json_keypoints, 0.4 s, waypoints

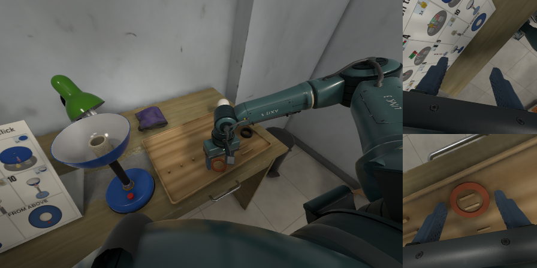R 385 -212 24, 0 0 -100, 1 100 0, 72. L 381 360 300, 1 0 -100, -86 -52 -1, 64. Base. Head -22 45. Camera 105 -30 500, 66 -26 -71, -37 -93 0
{"right": {"points": [384.4, -211.6, 144.1, 384.7, -258.1, 24.3, 385.3, -165.9, 24.0]}, "left": {"points": [379.3, 360.4, 420.4, 344.9, 338.7, 300.0, 416.6, 382.2, 300.9]}, "base": [0.0, 0.0, 0.000], "head": [-0.380, 0.784]}

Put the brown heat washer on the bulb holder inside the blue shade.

{"right": {"points": [384.0, -211.6, 138.4, 384.6, -238.1, 18.5, 384.9, -185.9, 18.3]}}
